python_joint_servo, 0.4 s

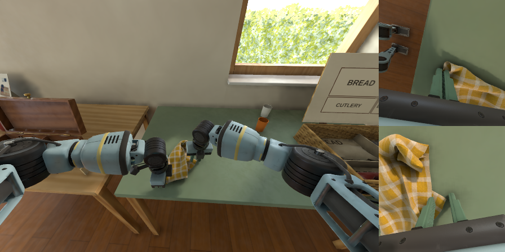R joints 99 10 -88 70 73 -74 -130, 579 -8 16, 11 12 -99, 19 -98 -10, 29. L joints 103 33 -98 106 75 -79 -11, 451 129 14, 1 1 -100, 100 7 1, 2. Torso joints 422. Base. Head 3 39. Camera 190 4 541, 78 4 -63, 5 -100 0
right.servo_j([1.724, 0.180, -1.540, 1.216, 1.277, -1.291, -2.268])
right.gripper.move(0.029)
left.servo_j([1.796, 0.581, -1.717, 1.857, 1.312, -1.381, -0.185])
left.gripper.move(0.002)
torso.move(0.422)
base.move(0.000, 0.000, 0.000)
head.move(0.050, 0.680)

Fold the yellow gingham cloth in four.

right.servo_j([1.719, 0.172, -1.539, 1.208, 1.275, -1.281, -2.266])
right.gripper.move(0.015)
left.servo_j([1.792, 0.579, -1.720, 1.851, 1.312, -1.378, -0.190])
left.gripper.move(0.006)
